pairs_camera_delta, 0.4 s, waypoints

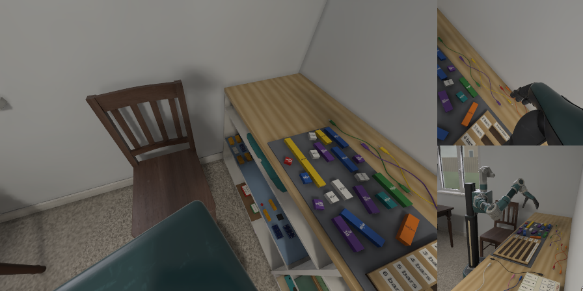R 516 117 190, 0 62 78, 83 -44 35, 96, tips 15 -12 123, 21 106 124, 4 106 125, -13 107 122, -28 104 102. Base. Head 56 52. Camera 540, 0 -62 -78

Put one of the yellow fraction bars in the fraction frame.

position x=+0 y=+0 z=+0 rotation rx=+0.0 ry=+0.1 rz=+0.0 | base forward=+0 left=+21 turn_left=+10.3
